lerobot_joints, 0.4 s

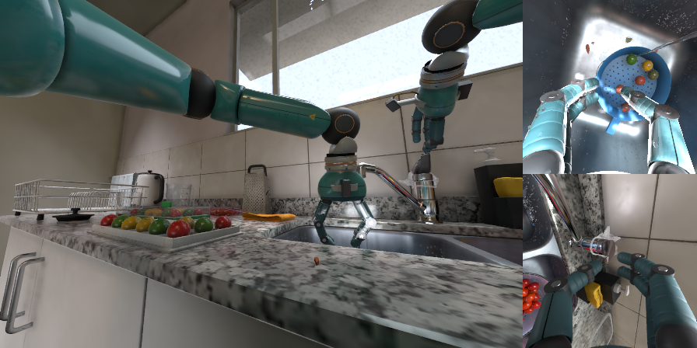R joints 137 59 -81 90 62 -73 68, 717 -111 372, 82 0 -57, 57 -1 82, 21, tips 0 -20 145, 12 19 147, -12 19 147. L joints 137 51 -101 94 -83 73 -3, 583 78 147, 24 6 -97, 29 -96 2, 30, tips 0 24 146, 12 -23 146, -12 -23 146. Torso joints 350. Base. Head 29 -9. Camera 165 41 228, 86 48 15, 49 -87 0
{"right_j1.pos": 137.0, "right_j2.pos": 58.6, "right_j3.pos": -80.7, "right_j4.pos": 89.7, "right_j5.pos": 62.2, "right_j6.pos": -72.8, "right_j7.pos": 67.6, "right_grip.pos": 17, "right_thumb_x.pos": 0.0, "right_thumb_y.pos": -19.9, "right_thumb_z.pos": 145.2, "right_index_x.pos": 11.5, "right_index_y.pos": 18.6, "right_index_z.pos": 146.7, "right_middle_x.pos": -11.5, "right_middle_y.pos": 18.6, "right_middle_z.pos": 146.7, "left_j1.pos": 137.5, "left_j2.pos": 50.8, "left_j3.pos": -101.2, "left_j4.pos": 94.1, "left_j5.pos": -83.0, "left_j6.pos": 72.6, "left_j7.pos": -2.7, "left_grip.pos": 24, "left_thumb_x.pos": 0.0, "left_thumb_y.pos": 24.3, "left_thumb_z.pos": 145.6, "left_index_x.pos": 11.5, "left_index_y.pos": -22.9, "left_index_z.pos": 146.3, "left_middle_x.pos": -11.5, "left_middle_y.pos": -23.4, "left_middle_z.pos": 146.4, "t1.pos": 350.2, "forward.pos": 0.0, "left.pos": 0.0, "turn_left.pos": 0.0, "pan.pos": 29.1, "tilt.pos": -8.9}

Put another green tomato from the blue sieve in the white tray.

{"right_j1.pos": 137.0, "right_j2.pos": 58.6, "right_j3.pos": -80.7, "right_j4.pos": 89.7, "right_j5.pos": 62.2, "right_j6.pos": -72.8, "right_j7.pos": 67.6, "right_grip.pos": 17, "right_thumb_x.pos": 0.0, "right_thumb_y.pos": -19.6, "right_thumb_z.pos": 145.2, "right_index_x.pos": 11.5, "right_index_y.pos": 18.3, "right_index_z.pos": 146.3, "right_middle_x.pos": -11.5, "right_middle_y.pos": 18.3, "right_middle_z.pos": 146.3, "left_j1.pos": 132.8, "left_j2.pos": 36.7, "left_j3.pos": -103.0, "left_j4.pos": 77.9, "left_j5.pos": -87.4, "left_j6.pos": 70.3, "left_j7.pos": 10.8, "left_grip.pos": 24, "left_thumb_x.pos": 0.0, "left_thumb_y.pos": 23.9, "left_thumb_z.pos": 145.6, "left_index_x.pos": 11.5, "left_index_y.pos": -23.1, "left_index_z.pos": 146.3, "left_middle_x.pos": -11.5, "left_middle_y.pos": -23.5, "left_middle_z.pos": 146.3, "t1.pos": 350.2, "forward.pos": 0.0, "left.pos": 0.0, "turn_left.pos": 0.0, "pan.pos": 29.1, "tilt.pos": -8.9}
